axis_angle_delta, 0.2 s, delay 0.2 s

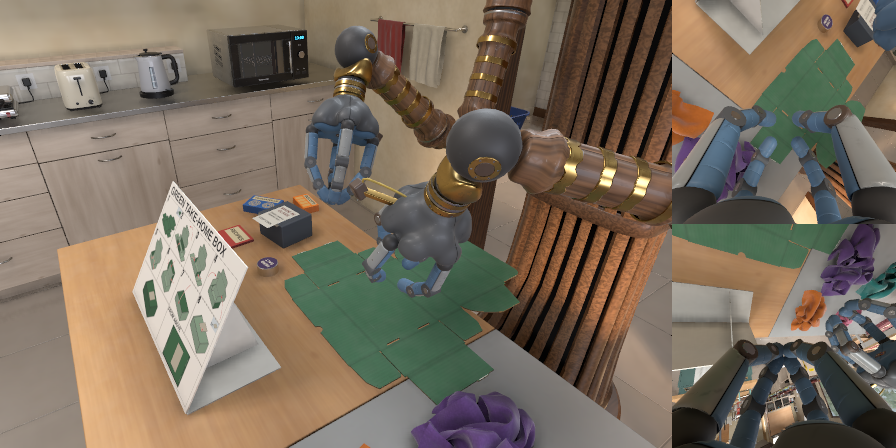R 724 -54 1138, 45 42 -78, 31 75 59, 4, tips 0 -13 179, 11 -1 179, 1 11 179, -11 -1 179. L 706 108 1065, 0 -47 -88, 1 -88 47, 40, tips 0 30 179, 29 0 179, 0 -29 179, -29 0 179. Base. Camera 1096 554 1487, -46 -74 -50, -85 53 -1

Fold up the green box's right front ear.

right position: -0.3 0.2 -3.1; rotation: -0.44 0.78 -0.45 4.1; gripper: 0.0; thumb: 0.0 0.3 -0.1; index: -0.4 -0.1 -0.2; middle: 0.1 -0.4 -0.2; ring: 0.4 -0.1 -0.2
left position: 0.0 0.0 0.0; gripper: 4.0; index: 0.1 0.0 0.0; middle: 0.0 -0.1 0.0; ring: 0.0 0.0 0.0
base: 0.0 0.0 0.0
